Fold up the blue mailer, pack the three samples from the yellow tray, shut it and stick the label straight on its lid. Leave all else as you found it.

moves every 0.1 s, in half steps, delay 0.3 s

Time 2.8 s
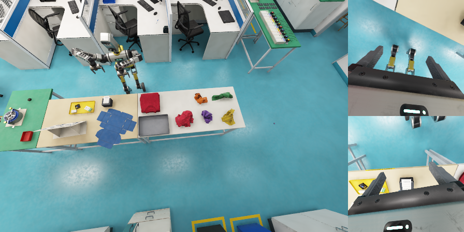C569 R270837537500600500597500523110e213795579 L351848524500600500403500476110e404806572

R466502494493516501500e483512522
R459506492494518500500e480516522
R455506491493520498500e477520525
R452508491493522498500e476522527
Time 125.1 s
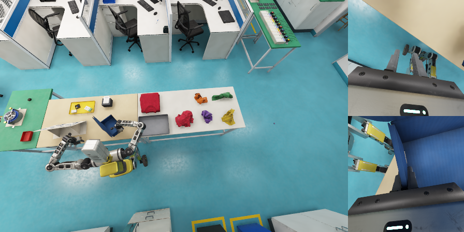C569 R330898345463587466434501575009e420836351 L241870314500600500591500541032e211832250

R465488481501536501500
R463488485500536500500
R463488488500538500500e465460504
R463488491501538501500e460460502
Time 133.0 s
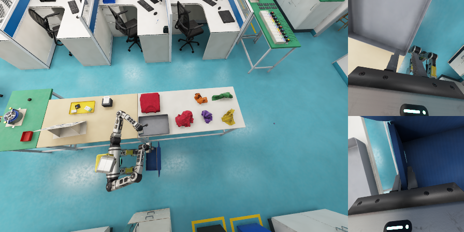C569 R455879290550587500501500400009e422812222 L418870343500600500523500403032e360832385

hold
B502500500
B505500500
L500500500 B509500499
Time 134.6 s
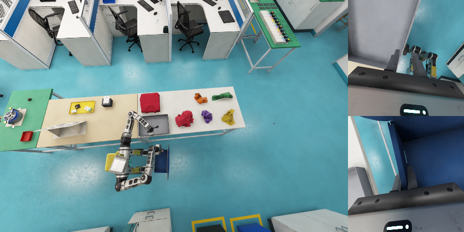C569 R484879285550587498496500400009e445812218 L449870339500600500517500402032e393832384

B552499497
B555499497
B557500497
B559500497
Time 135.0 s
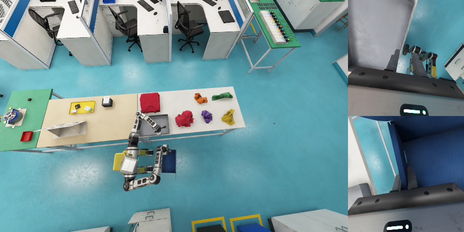C569 R505879284550587497495500400009e465812217 L471870338500600500517500401032e414832384

B561500497
B563500496
B566500496
B567500496
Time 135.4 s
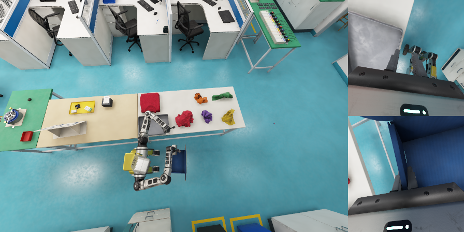C569 R531879283550587497494500400009e490812216 L497870337500600500516500401032e441832383

B569500496
R499500499 B570500496
B571499496
B572499496
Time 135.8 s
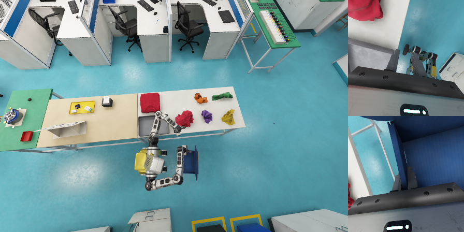C569 R561879281550587496493500400009e518812215 L528870336500600500514500401032e471832382

B573500496
B574500496
B575500496
B575500496
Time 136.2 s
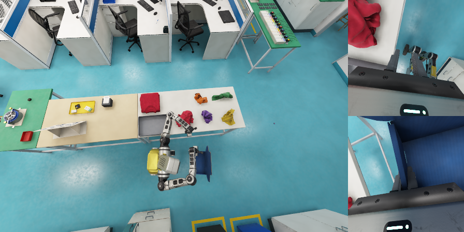C569 R593879278550587496491500400009e549812213 L561870334500600500513500401032e505832381

B575500496
B574500496
B574499496
B574499496
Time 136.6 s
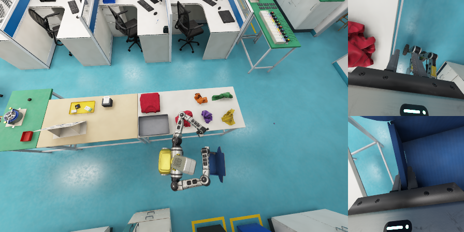C569 R626879275550587495490500400009e582812210 L595870331500600500512500401032e539832379

B573500496
B572500496
B572500496
B571500496
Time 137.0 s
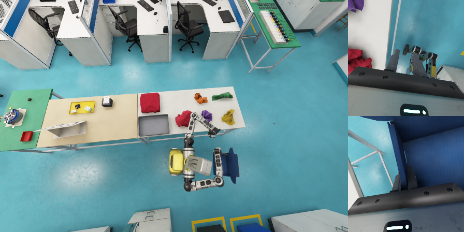C569 R660879272550587494489500401009e614812207 L629870328500600500511500401032e574832377

B569500496
B567499496
B566499496
B564500496
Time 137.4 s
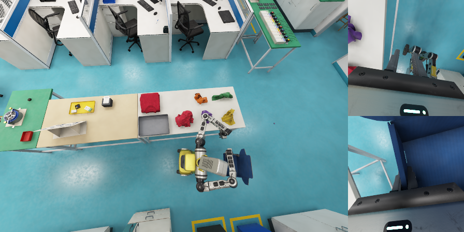C569 R695880268550587494488500401009e653812204 L665870325500600500509500400032e615832374

B562500497
B560500497
B557500497
B555500497
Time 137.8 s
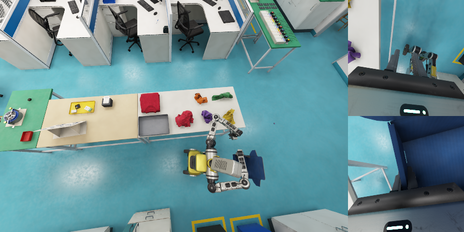C569 R724879264549587493486500401009e681812200 L695870321500600500508500400032e645832371

B553500497
B550500497
B547500497
B544500497
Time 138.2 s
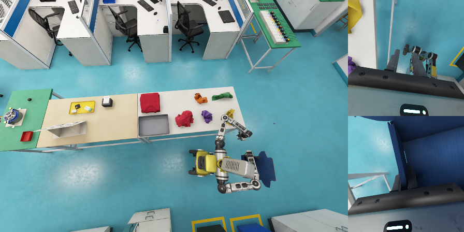C569 R749879261549587493486500401009e705812197 L720870318500600500507500400032e671832368

B540500498
B537500498
B534499498
B531499498
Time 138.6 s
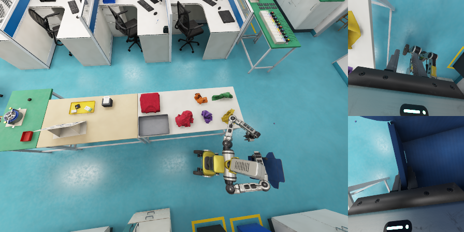C569 R769880258549587492485500401009e725812195 L740870315500600500506500400032e692832366

B528500499
B524501499
B521500499
B517500499
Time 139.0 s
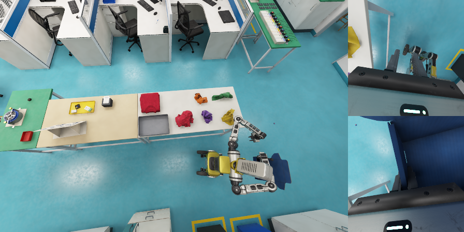C569 R781879255549587492484500401009e735812193 L753870313500600500506500400032e703832364

B513500499
B509500499
B506500500
hold
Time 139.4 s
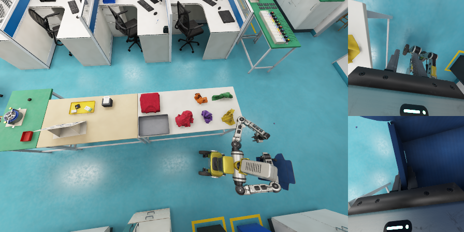C569 R790880254549587492484500401009e745812192 L762870312500600500506500400032e713832363

B503500501
B506500504
B510500507
B515500510
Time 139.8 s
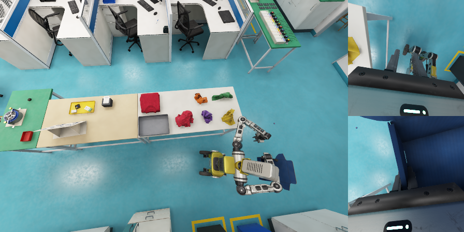C569 R792879254549587492484500401009e748812192 L764870312500600500506500400032e716832363

B519500513
B523500516
B527501519
B531501522
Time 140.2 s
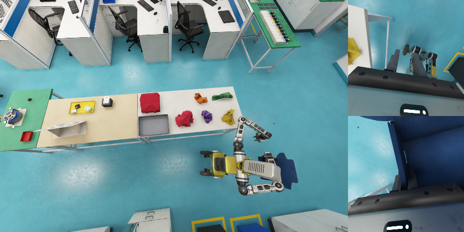C569 R798879257550587493487500401009e755812193 L768870314500600500509500400032e719832364

R501500501 L501500501500498500500 B535501524
L500500500 B538501527
B542501529
B545501532
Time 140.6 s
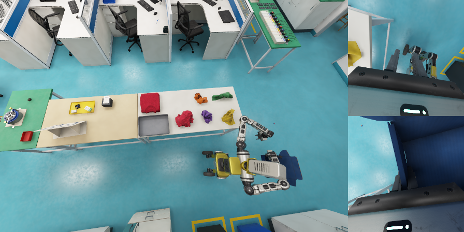C569 R808879263550587496492500400009e767812196 L775870318500600500514500401032e722832365

R500500500 B548501534
R500500500500498500500 B552502536
B555502538
R501500501 B557502541
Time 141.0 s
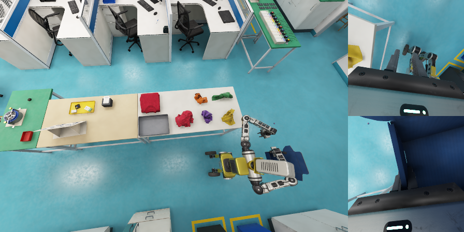C569 R827879276550587501503500400009e795812206 L788870327500600500526500403032e731832368

B560502542
L499500501 B563503544
B565503545
B566503547
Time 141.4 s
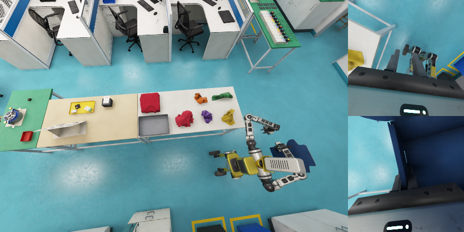C569 R846879293549587508516500401009e823812219 L801870339500600500537500407032e740832373

B568503548
B570503549
B571503550
B572503551
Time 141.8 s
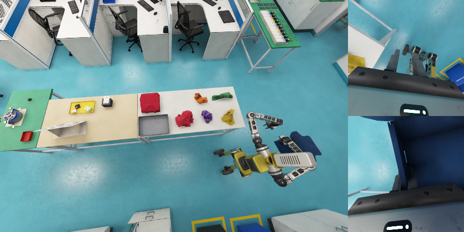C569 R864879313548587514529500404009e846812234 L813870353500600500549500413032e747832378

B573504551
B574504552
B574503552
B574503552
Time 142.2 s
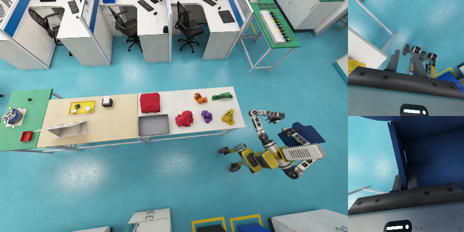C569 R884879344545587523545500411009e884812267 L827870375500600500563500422032e758832388

B574504552
B574504552
B573503551
B572503550
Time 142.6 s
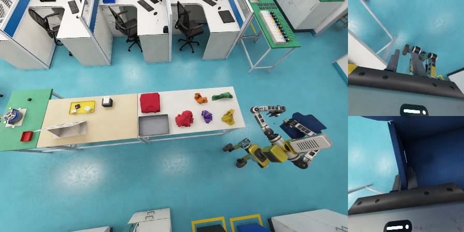C569 R896879371541587529557500418009e904812291 L836870394500600500573500432032e764832396

B571503550
B569503549
B568503548
B566503546
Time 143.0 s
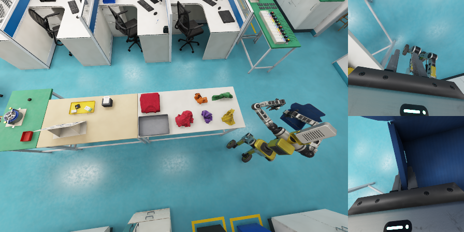C569 R905879407535587535571500429009e930812334 L842870419500600500584500446032e772832410

B564503545
B562503544
B560502542
B557502540
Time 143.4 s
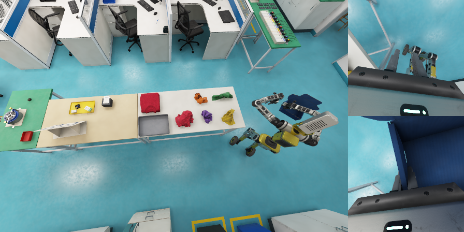C569 R908879438530587540580500440009e943812369 L844870440500600500591500459032e776832421

B554502538
B551502536
B548501534
B545501531
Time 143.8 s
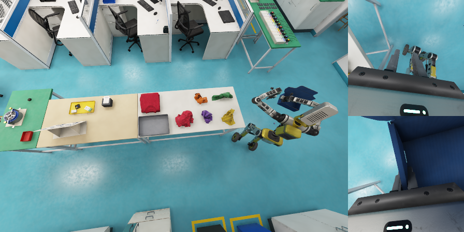C569 R907879461525587543586500449009e948812393 L843870456500600500595500469032e778832429

B541501529
L500500500 B538501526
B534501524
B530501521
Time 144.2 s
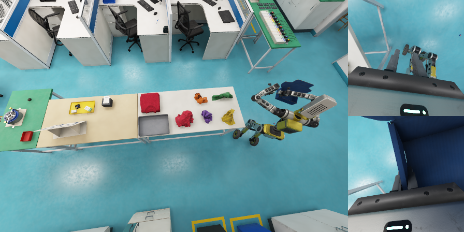C569 R904879482521587545591500459009e952812420 L841870471500600500598500479032e779832437

B526500518
R501498499 L501500499 B522500515
B518500513
L500500500 B514500510
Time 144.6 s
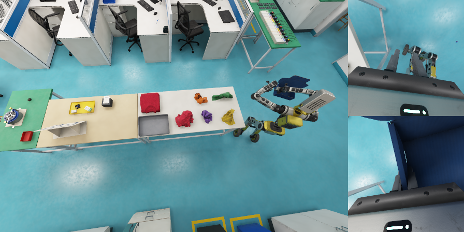C569 R901879497517587547594500465009e953812439 L838870481500600500599500486032e779832444

B510500507
B505500504
B502500502
B503500502
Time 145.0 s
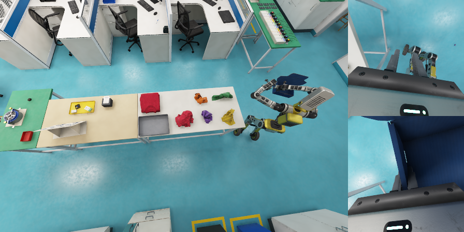C569 R899879504516587547595500469009e953812449 L837870486500600500599500490032e779832447

B507500504
B511500507
B516500511
B520500514
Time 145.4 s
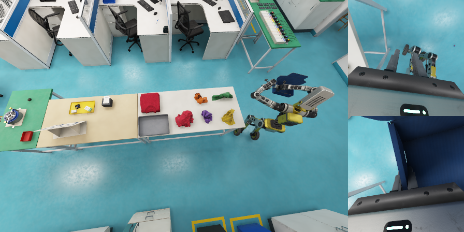C569 R898879506515587548595500470009e953812453 L837870488500600500600500491032e779832448

B524501516
B527501518
B531501521
B535500524
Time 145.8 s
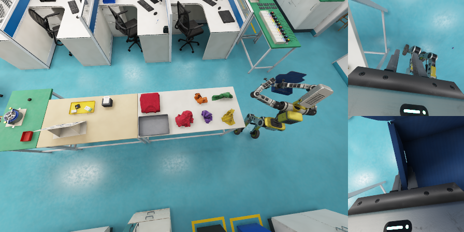C569 R896879513513587548596500473009e953812460 L835870493500600500600500494032e779832450

L500500500 B539501526
B542501528
B545501531
B548501533
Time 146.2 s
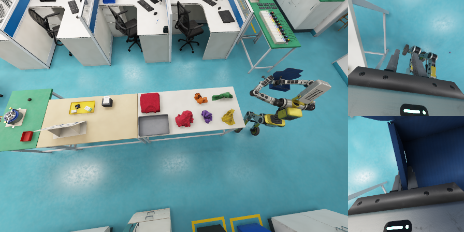C569 R891879527510587549598500479009e951812476 L831870502500600500600500501032e778832456

R500500500 B551502535
B555502537
B558502539
B560502541
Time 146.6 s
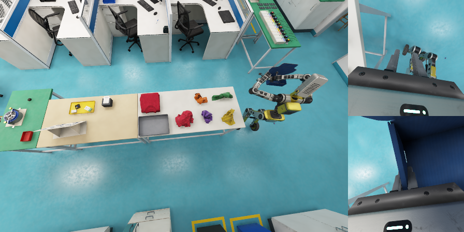C569 R880879549505587550600500490009e946812508 L824870517500600500599500512032e776832466

L499500499 B562503542
R499500499 B564503544
B566503545
B568503546
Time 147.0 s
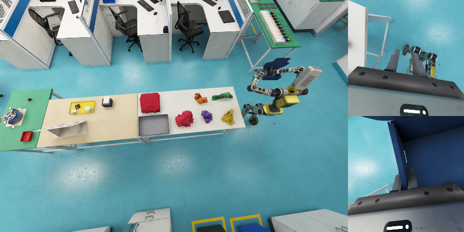C569 R868879569499587550600500501009e939812531 L815870531500600500597500523032e773832474

B569503547
B571503548
B572503549
B573503550
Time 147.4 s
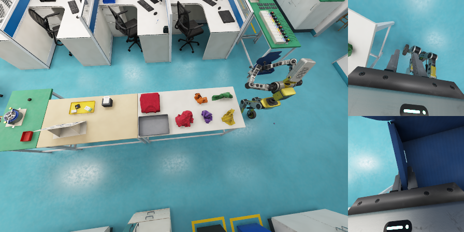C569 R848879592492587549599500515009e924812564 L802870548500600500593500536032e768832485

B573503550
B574504550
B574504551
B574503551
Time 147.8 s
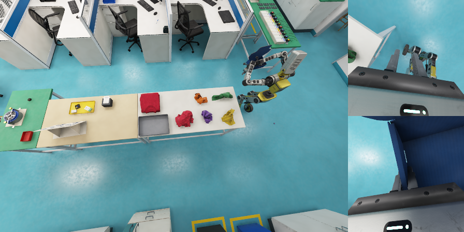C569 R824879614485587548595500530009e903812598 L785870563500600500587500550032e761832496

B574503550
L500500500 B574503550
B573504550
B572504549
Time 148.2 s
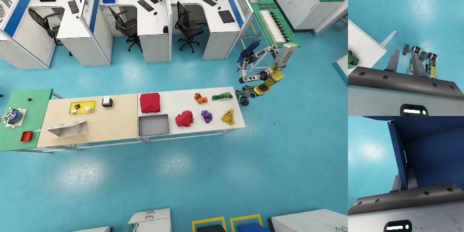C569 R796879633478587545589500545009e876812629 L765870576500600500578500563032e752832506

B570503548
B569503547
B568503546
B566502545
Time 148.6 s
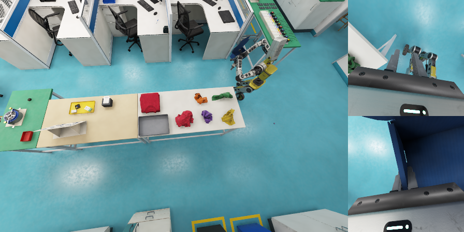C569 R765879646471587541582500558009e845812655 L743870586500600500567500574032e742832515

B564502543
B561502542
B559503540
B557502539
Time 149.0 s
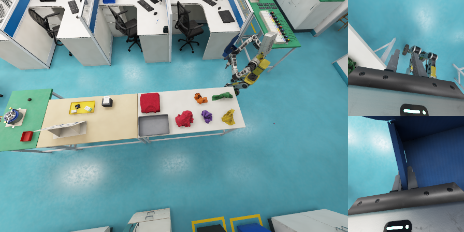C569 R736879655466587536573500569009e814812675 L723870592500600500556500583032e731832521

B554502537
B551502535
B548501532
B545501530
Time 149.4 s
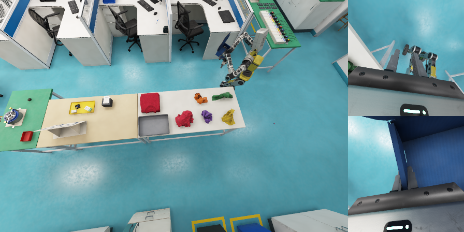C569 R710879659461587532563500577009e784812689 L704870595500600500545500589032e721832526

B541501528
L500500500 B538501526
B534501523
B530501521
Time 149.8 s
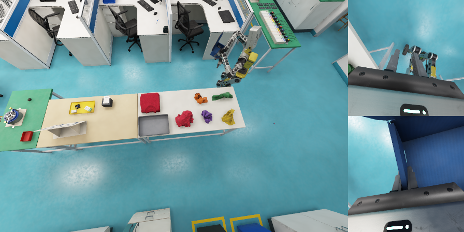C569 R688879660458587528556500583009e758812697 L689870595500600500536500593032e712832528

B526500518
R501498501 B523500515
B519500513
B515500510
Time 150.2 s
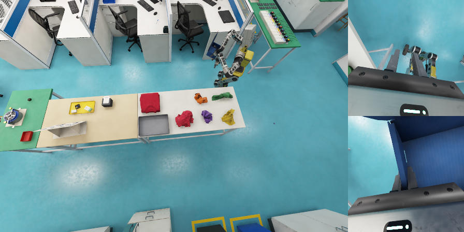C569 R673879659457587525550500587009e739812701 L679870595500600500530500595032e706832530

B511500507
B506500504
R500500500 B503500502
B503500501
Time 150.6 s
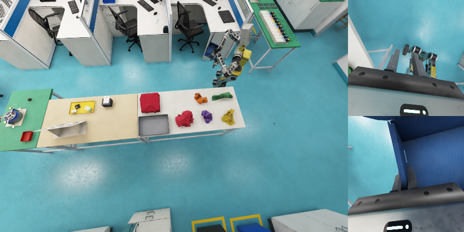C569 R665879658456587523546500589009e727812703 L673870594500600500526500597032e702832531

B506500501
L499500501 B511500502
B516500503
B520500504
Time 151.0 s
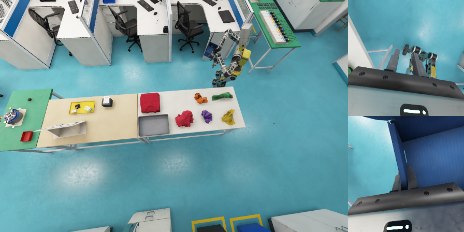C569 R663879658455587523546500589009e725812704 L671870594500600500526500597032e701832531

B525500505
B529500506
B533500507
B537500507
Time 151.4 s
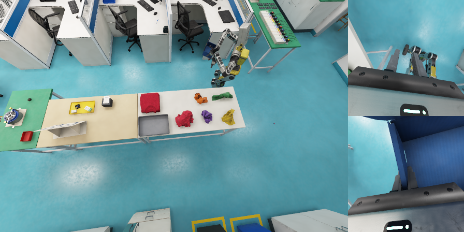C569 R657879660455587522545500589009e720812706 L665870597500600500525500597032e697832533

B541501508
B545501509
B549500510
B552500510
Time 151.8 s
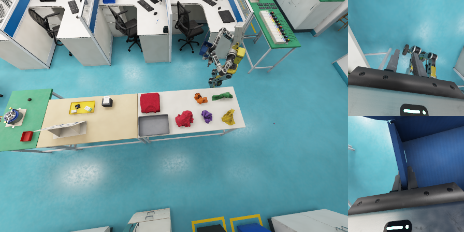C569 R640879665455587521543500590009e701812712 L650870601500600500522500597032e682832538

B555501511
B558501511
B560501512
B563501513
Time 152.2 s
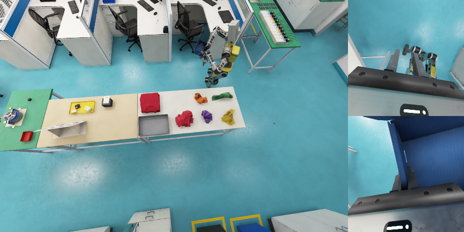C569 R618879670454587520540500592009e677812719 L631870606500600500519500598032e664832545

B566501513
B568500513
B569500513
B570501514
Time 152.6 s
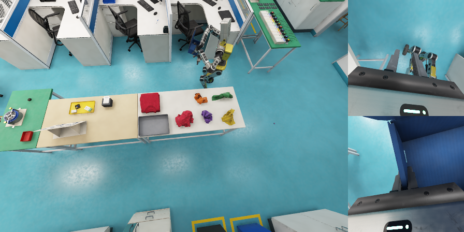C569 R591879674453587518536500593009e648812726 L606870612500600500515500599032e642832552

B571501514
B573501515
B574501515
B574501514
